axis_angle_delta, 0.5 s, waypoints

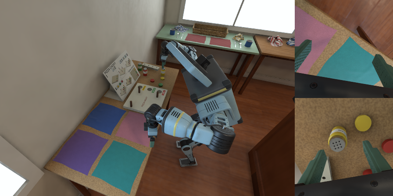R 310 -490 927, -1 2 -100, 34 94 1, 66. L 483 353 973, 0 0 -100, 0 100 0, 110. Base. Camera 546 836 1749, -5 -72 -69, -100 4 3

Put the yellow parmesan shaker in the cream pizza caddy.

right position: -0.4 -1.5 -6.9; rotation: -0.53 -0.21 -0.82 0.7
left position: 0.0 0.0 0.0; rotation: 0.90 0.36 -0.26 0.1
base: 0.0 0.0 0.0
